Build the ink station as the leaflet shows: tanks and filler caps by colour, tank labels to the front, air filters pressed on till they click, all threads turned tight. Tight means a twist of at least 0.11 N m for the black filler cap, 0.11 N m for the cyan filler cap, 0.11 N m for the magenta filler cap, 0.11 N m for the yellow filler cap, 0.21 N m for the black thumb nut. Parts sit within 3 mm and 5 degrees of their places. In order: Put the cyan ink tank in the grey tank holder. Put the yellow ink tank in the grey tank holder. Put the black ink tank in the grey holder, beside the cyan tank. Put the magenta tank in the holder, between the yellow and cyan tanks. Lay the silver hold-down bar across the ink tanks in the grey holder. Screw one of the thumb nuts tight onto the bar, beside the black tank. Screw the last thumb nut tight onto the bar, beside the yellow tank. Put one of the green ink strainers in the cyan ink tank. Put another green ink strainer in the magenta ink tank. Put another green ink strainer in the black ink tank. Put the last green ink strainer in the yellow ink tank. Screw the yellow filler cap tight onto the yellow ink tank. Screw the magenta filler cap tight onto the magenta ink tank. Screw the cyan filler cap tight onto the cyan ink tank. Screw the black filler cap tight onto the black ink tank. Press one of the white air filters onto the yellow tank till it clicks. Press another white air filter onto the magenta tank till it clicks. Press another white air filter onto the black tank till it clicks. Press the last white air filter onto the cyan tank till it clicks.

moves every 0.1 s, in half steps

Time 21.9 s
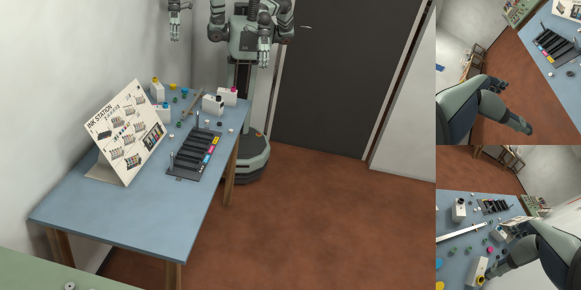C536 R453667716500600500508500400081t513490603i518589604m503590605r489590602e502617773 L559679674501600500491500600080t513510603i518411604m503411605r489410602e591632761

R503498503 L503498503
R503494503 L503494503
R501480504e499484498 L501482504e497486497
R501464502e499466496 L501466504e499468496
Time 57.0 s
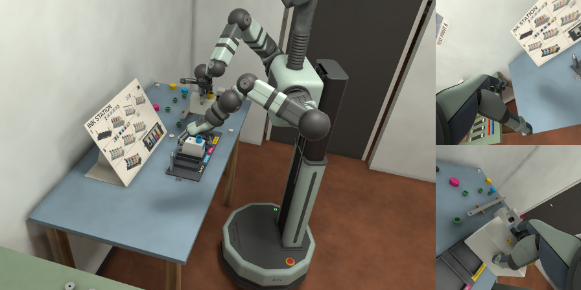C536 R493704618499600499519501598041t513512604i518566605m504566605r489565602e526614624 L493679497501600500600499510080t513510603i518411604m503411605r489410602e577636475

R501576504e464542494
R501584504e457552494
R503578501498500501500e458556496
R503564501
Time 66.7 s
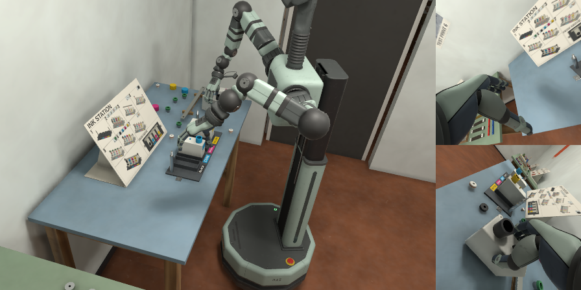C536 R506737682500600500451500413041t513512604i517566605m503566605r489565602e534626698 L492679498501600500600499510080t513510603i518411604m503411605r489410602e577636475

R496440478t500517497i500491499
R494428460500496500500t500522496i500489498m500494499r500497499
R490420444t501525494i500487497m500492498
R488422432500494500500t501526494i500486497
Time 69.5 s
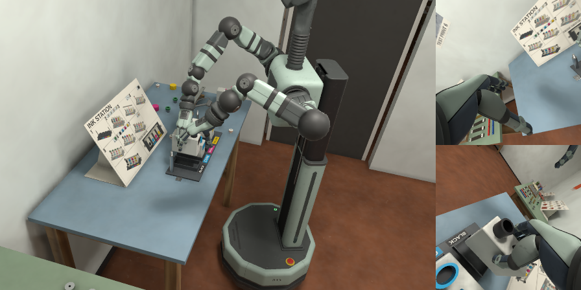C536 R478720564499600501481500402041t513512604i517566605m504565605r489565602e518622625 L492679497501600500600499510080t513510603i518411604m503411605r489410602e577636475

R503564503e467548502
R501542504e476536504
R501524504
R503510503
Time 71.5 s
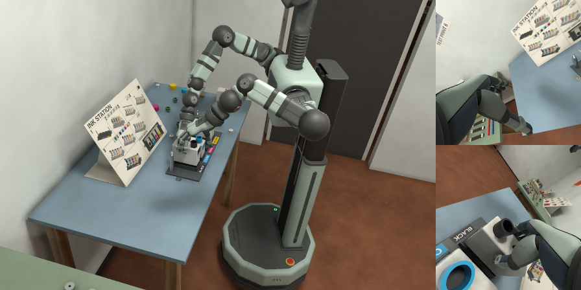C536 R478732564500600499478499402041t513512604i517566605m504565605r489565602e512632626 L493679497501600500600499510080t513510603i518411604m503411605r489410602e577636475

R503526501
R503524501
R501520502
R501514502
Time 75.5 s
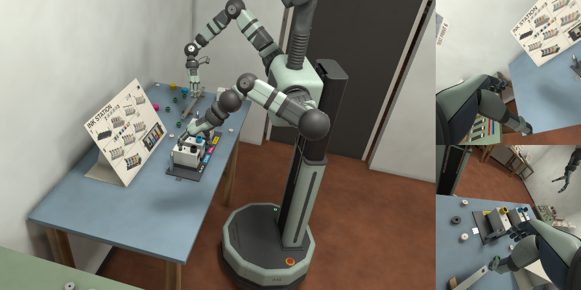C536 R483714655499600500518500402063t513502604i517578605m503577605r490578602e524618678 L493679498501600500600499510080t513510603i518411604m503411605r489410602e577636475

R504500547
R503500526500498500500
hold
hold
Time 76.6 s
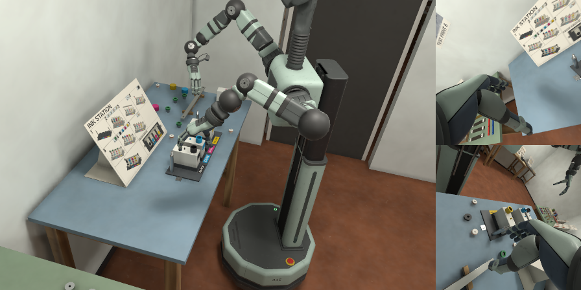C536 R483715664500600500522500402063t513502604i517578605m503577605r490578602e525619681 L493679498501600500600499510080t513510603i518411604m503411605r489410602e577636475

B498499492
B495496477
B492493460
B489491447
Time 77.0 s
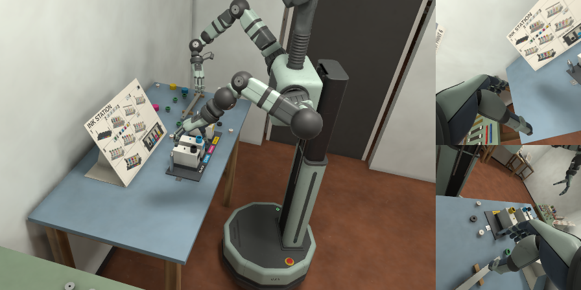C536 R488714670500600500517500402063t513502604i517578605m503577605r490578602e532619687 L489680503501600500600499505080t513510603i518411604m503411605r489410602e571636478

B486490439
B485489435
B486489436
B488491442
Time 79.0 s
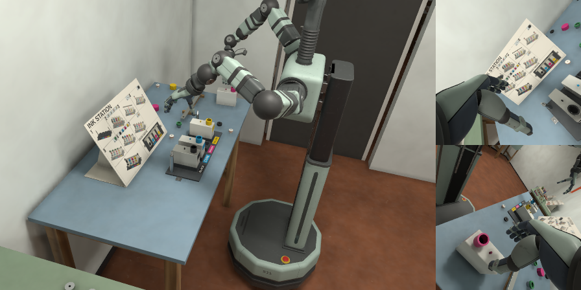C536 R525721708500600501487501401063t513502604i517578605m503577605r490578602e566623709 L475679549501600500596499474080t513510603i518411604m503411605r489410602e546636498

R502522499
hold
hold
hold
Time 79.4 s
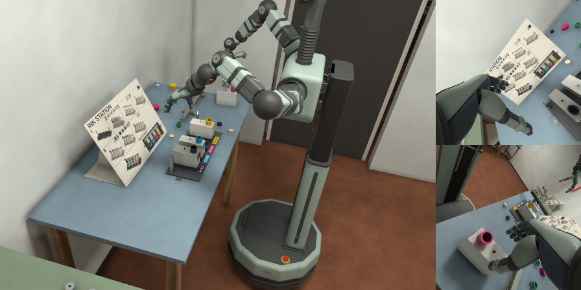C536 R525724708500600501487501401063t513502604i517578605m503577605r490578602e565625710 L475679549501600500596499474080t513510603i518411604m503411605r489410602e546636498

R502500499
R503502501
R503512501
R503524501
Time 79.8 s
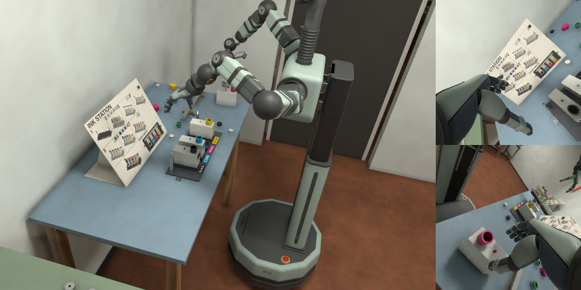C536 R525725708500600501487501401063t513502604i517578605m503577605r490578602e565626710 L475679549501600500596499474080t513510603i518411604m503411605r489410602e546636498

R502544499499498503500
R502558499t500502500i500498500m500498500r500498500
R502556499t500506500i500495500m500495500r500495500
R501544502t500509500i500492500m500491500r500492500
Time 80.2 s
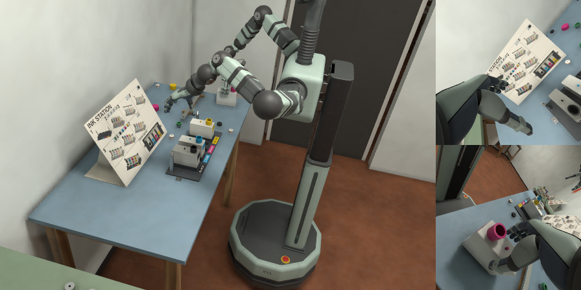C536 R524736708499600500488500401060t513503604i517576605m503576605r490576602e560634712 L475679549501600500596499474080t513510603i518411604m503411605r489410602e546636498

R502526499t500511500i500490500m500489500r500490500
R502514499t500501500i500497500m500496500r500494500
Rt500509500i500495500m500498500r500495500
Rt501521496i500489499m500496499r500497500
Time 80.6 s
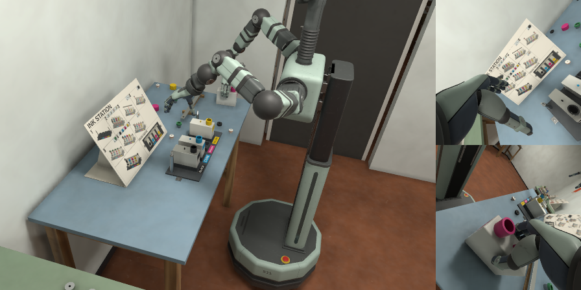C536 R524741708499600500488500401045t513510605i517569605m503568605r490567602e559637713 L475679549501600500596499474080t513510603i518411604m503411605r489410602e547636498

Rt503534490i500481497m500491498r500497500
Rt503533489i500480496m500490498r500494499
Rt502534489i499478495m500487497
Rt502532489
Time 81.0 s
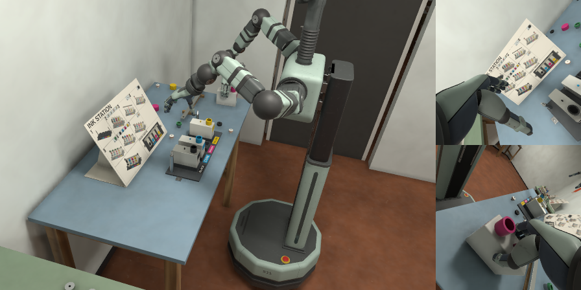C536 R524741708499600500488500401040t514515604i518568605m503567605r490566602e559637713 L475679549501600500596499474080t513510603i518411604m503411605r489410602e546636498

Rt501530491i500480496m501489498
Rt500525493i500484497m501492498r500496499
Rt500521495i500487498m501493499
Rt499517497i500489499m500494499r500497500
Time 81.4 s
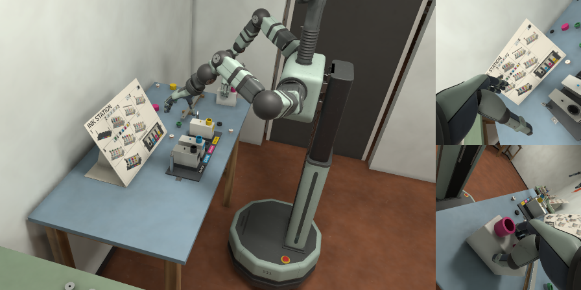C536 R524740708499600500488500401040t514514605i517567605m503566605r490566602e559637713 L475679549501600500596499474080t513510603i518411604m503411605r489410602e546636498

R502498499t499513497i500491499m500495499r500498500
R502490499t498512498i500492499m500496499
R503478497t499513498
R500456489t500520496i500489498m500494499r500497500
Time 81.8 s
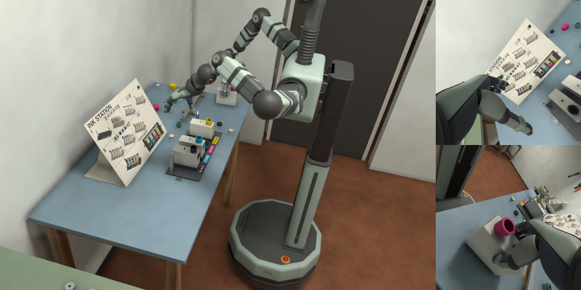C536 R524739708499600500488500401041t513512604i517567605m503566605r489566602e560635712 L475679549501600500596499474080t513510603i518411604m503411605r489410602e546636498

R494438479t501527494i500486498m500493499r500496499
R489424459t502529492i500485497m500492498
R483418442500502500500i500484497m500491498
R479420431
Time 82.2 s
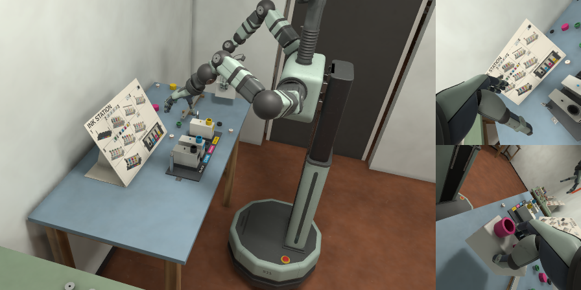C536 R521723699499600500488500401040t513513604i517566605m503566605r489565602e563623706 L475679549501600500596499474080t513510603i518411604m503411605r489410602e547636498

R479426425t501526493i500485497m501492498
R476430423500502500500t500525494i500485498
R476430423t500523495i500487498m501493499r501497500
R476432422t500521495i500488498m500494499
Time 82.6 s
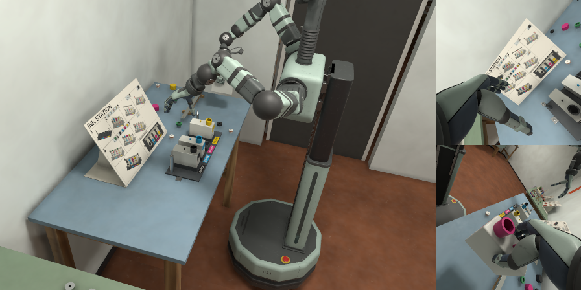C536 R516707682498600501486500401041t513513605i518566605m504566605r489565602e566612696 L475679549501600500596499474080t513510603i518411604m503411605r489410602e546636498

R477436419t500519496i500489498
R475446413500502500500t500518497i500490499m500494499r500497500
R471458408t500517497
R469476405498502501500t500519497
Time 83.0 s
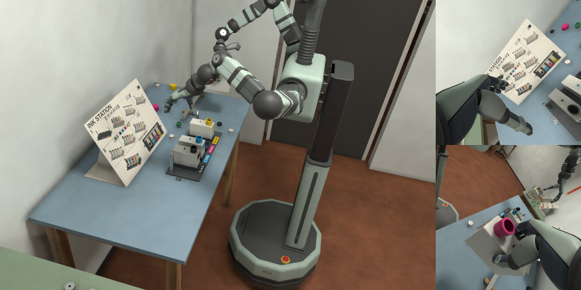C536 R509695663499600501485501401041t513513605i518566605m503566605r490566602e567607687 L475679549501600500596499474080t513510603i518411604m503411605r489410602e546636498

R469490403498502501500t500520496
R468496401500502500500t500522495i499489498
R468498401i499488498m500494499r500497499
R470498400499502503500t501523495m500493499r500496499
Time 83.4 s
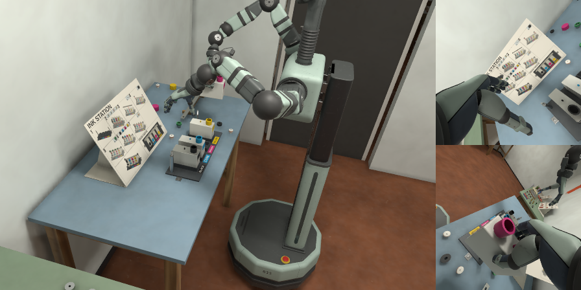C536 R501694640499600501484501401041t512513605i517566605m503566605r490566602e560608677 L475679549501600500596499474080t513510603i518411604m503411605r489410602e546636498

R471498402t501524495i500487498
R471500402498502501500
R471508402500502500500t501523495r500497500
R470522407
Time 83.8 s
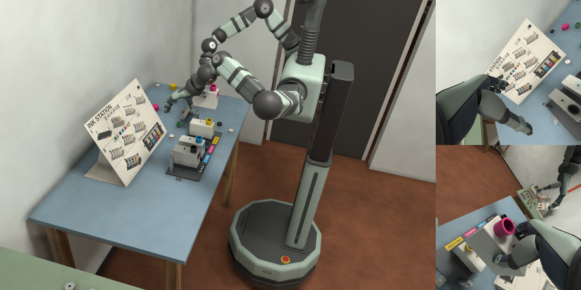C536 R494694618499600501483500402041t513513605i517566605m503566606r490565602e553612665 L475679549501600500596499474080t513510603i518411604m503411605r489410602e546636498

R473538414499502503500t501522495i500488498
R480558433
R485576454t501521495i500489498m500494498e458558473
R494584477e460560495
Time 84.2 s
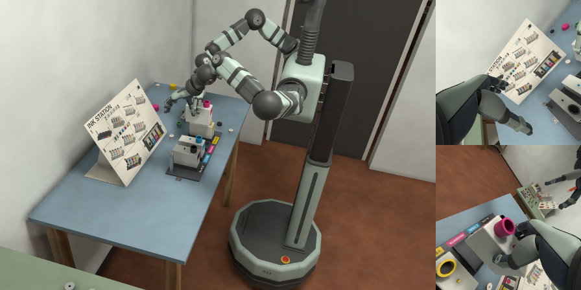C536 R488707602498600501482500402041t513513605i517566605m503566606r489566602e544623656 L475679549501600500596499474080t513510603i518411604m503411605r489410602e546636498

R499586492e462562506
R502578499e469556509
R503566501e476548504
R503544501t500522495i500488498m501493499
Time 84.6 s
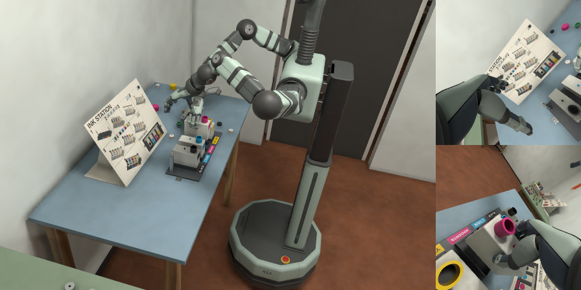C536 R487725601498600500482500402041t513513604i517566605m503566605r489566602e538635658 L475679549501600500596499474080t513510603i518411604m503411605r489410602e546636498

R505526502
R505510502500502500500
hold
R503498501
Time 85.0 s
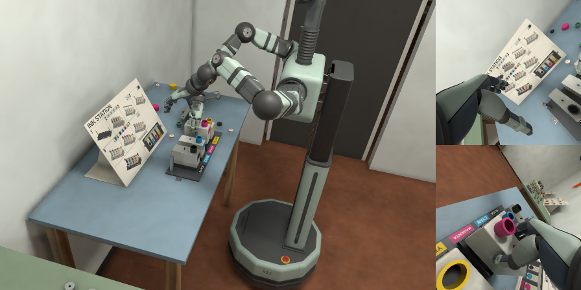C536 R488729601498600501481500402041t513513604i518566605m504566605r489566602e537637657 L475679549501600500596499474080t513510603i518411604m503411605r489410602e547636498

hold
Rt501521496r501496499
hold
R503498501500502500500
R501502502499504503500
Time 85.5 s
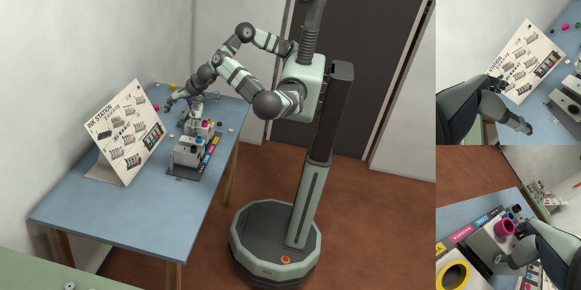C536 R488729601498600501480500402041t513512605i518566605m504566605r490565602e537637657 L475679549501600500596499474080t513510603i518411604m503411605r489410602e546636498

R501508502499504503500e496510508
R503518503e491522512
R503524501e489528504
R503526501
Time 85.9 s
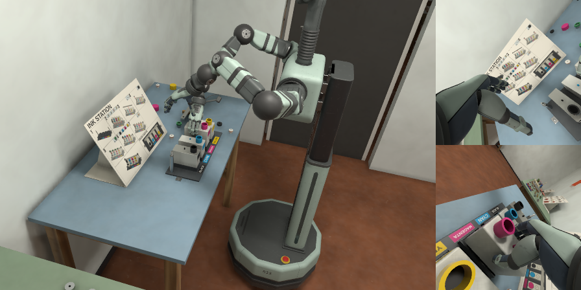C536 R487733601497600500478500402041t513512605i518566605m504566605r490565602e535640659 L475679549501600500596499474080t513510603i518411604m503411605r489410602e546636498

R504524501
R503520501
R503514501
R503508501
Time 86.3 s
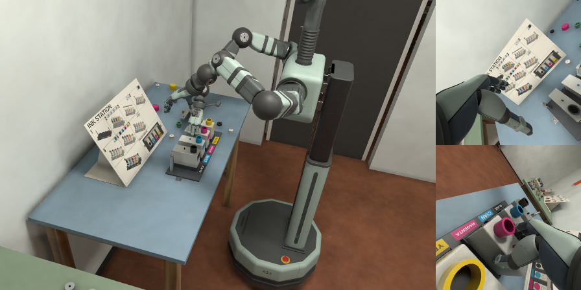C536 R487738601497600500478500402041t513512605i518566605m504566605r490565602e534644658 L475679549501600500596499474080t513510603i518411604m503411605r489410602e546636498

R503504501
hold
hold
R503500503t500511498i500494499m500497499r500499500
R503498503t501500500i500499500m500499500r500499500
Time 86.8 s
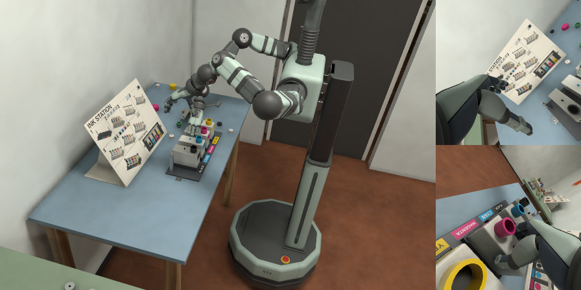C536 R487738601497600501478500402042t513512604i518566605m504566605r490566602e534644658 L475679549501600500596499474080t513510603i518411604m503411605r489410602e546636498

Rt500499500i500501500m500501500r500501500
R503498501
Rt499500500i500501500m500501500r500502500
Rt500499500i500501500m500502500
Rt500495500i500505500m500505500r500505500
Rt500494500i500506500m500506500r500506500
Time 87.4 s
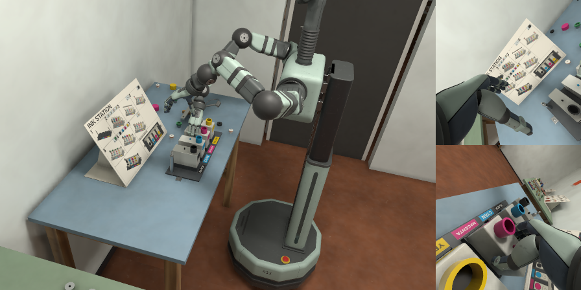C536 R487738601497600501478500402050t513508605i518570605m504570605r490569602e534644658 L475679549501600500596499474080t513510603i518411604m503411605r489410602e546636498

Rt500496500i500504500m500504500
Rt500499500
hold
R503498503r499500500
hold
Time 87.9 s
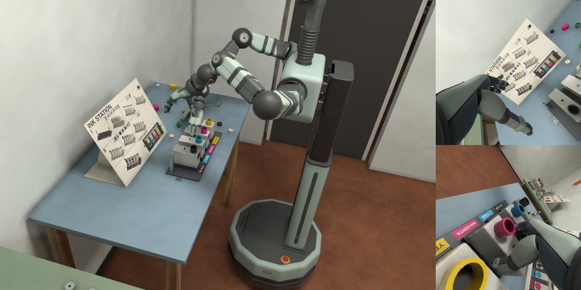C536 R487738601497600500478500402055t513506605i518573605m504572605r490573602e534644658 L475679549501600500596499474080t513510603i518411604m503411605r489410602e546636498

hold
hold
R503488501 L503498514t500497501i500503501m500503500r500504500
R503474501t500501500i500498500m500498500r500498500 L501498527t500494501i500507501m500507500r500507500
R504454505500502500500t500505500i500494500m500495500r500495500 L501498551t500490501i500510501m500510500r500510500
